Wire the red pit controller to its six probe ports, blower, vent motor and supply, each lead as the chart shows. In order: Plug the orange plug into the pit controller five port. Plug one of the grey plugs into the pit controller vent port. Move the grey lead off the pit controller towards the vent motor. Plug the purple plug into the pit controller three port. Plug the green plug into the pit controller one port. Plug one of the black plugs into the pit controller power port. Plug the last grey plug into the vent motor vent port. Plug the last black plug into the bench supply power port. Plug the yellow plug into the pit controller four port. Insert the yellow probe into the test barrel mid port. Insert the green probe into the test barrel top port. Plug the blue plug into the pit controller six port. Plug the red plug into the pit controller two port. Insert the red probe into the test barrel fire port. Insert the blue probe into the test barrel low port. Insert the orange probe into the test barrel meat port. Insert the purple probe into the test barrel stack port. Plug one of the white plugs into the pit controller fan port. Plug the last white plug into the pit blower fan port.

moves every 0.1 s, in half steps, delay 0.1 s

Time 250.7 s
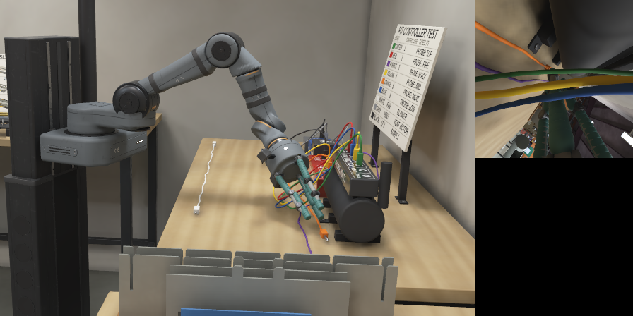C514 R552616578535550421593469521027e496529643

R505506496
R507506498
R507506498
R505506496
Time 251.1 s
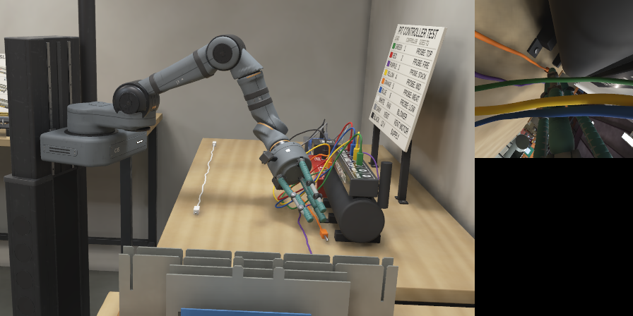C514 R553618578535550421593469521027e497530643

R505506496
R505506496
R501508498
R500510500
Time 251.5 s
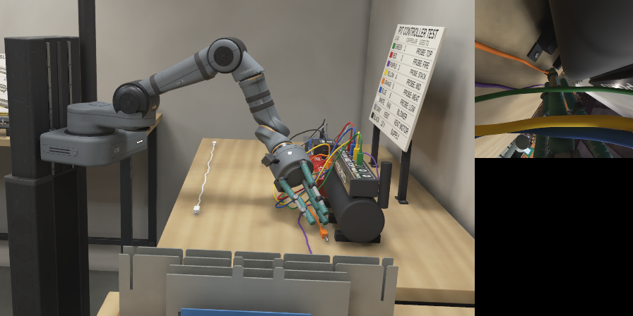C514 R555619577535550421593469521027e497532642

R500510500
R500510500
R500510500
R500508500
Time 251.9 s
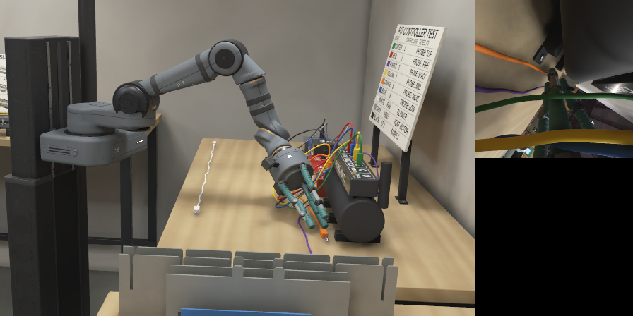C514 R554621577535550421593469521027e498533642

R500508500
R500510500
R500500500
hold
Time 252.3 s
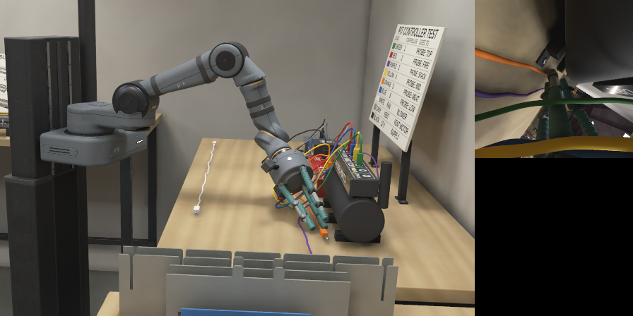C514 R555622577535550421592468521027e499535642

hold
hold
hold
hold
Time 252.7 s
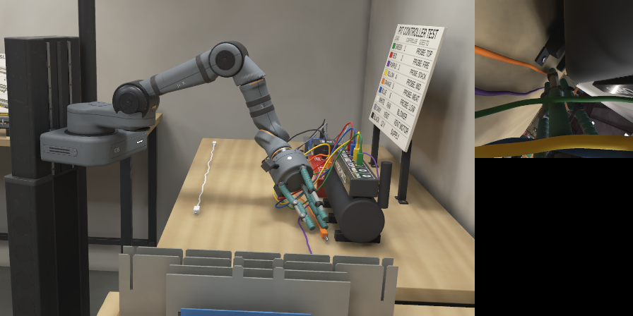C514 R554622577535550421593468521027e499534642

R486500499
R472500501
R464502501500500503500
R470500500
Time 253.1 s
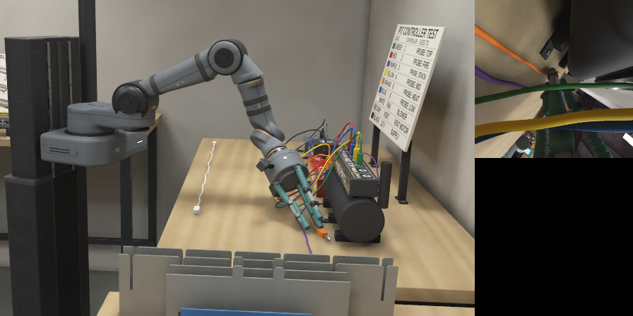C514 R551622577535550421592468521027e498533641

R481494498
R493486500503500500500
R499482502511500498500
R499480504518500496500
